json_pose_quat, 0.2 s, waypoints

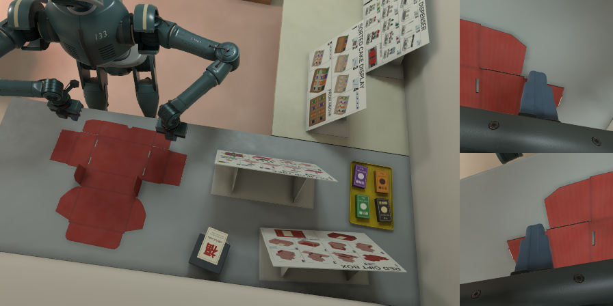R 316 -91 67, 0 0 -100, 20 98 0, 0. L 398 307 68, 0 0 -100, 21 98 0, 0. Base. Camera 927 428 1313, -35 8 -93, 2 100 8
{"right": {"position": [0.316, -0.091, 0.067], "rotation": [0.002, 0.099, 0.995, 0.001], "gripper": 0.000}, "left": {"position": [0.398, 0.307, 0.068], "rotation": [0.002, -0.105, -0.995, -0.001], "gripper": 0.000}, "base": [0.000, 0.000, 0.000]}

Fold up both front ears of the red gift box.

{"right": {"position": [0.314, -0.091, 0.038]}, "left": {"position": [0.397, 0.306, 0.039]}}
